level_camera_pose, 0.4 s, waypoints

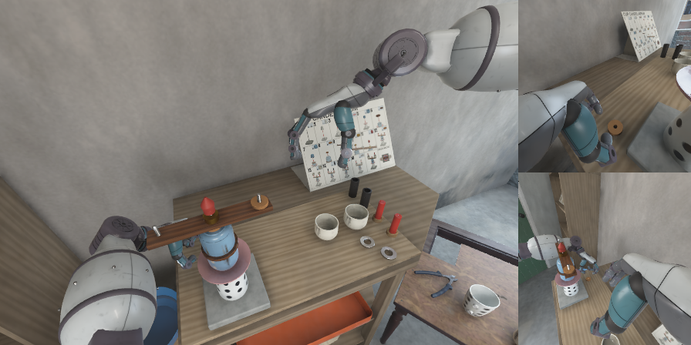R 110 305 462, -19 91 -38, -89 0 45, 88, tips 21 3 153, 34 112 154, 9 112 154. L -247 611 440, 42 90 -9, -21 0 -98, 29, tips 24 -24 133, 24 -92 135, 9 -54 93. Camera 652, -6 59 80, 100 10 0
R527576365481591462411500545088t500500500i500500500m500500500 L438653360542590491479500402029t500500500i500500500m500500500

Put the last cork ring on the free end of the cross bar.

R528576365481590462411500545089 L445661359542590491479500402029t500501500
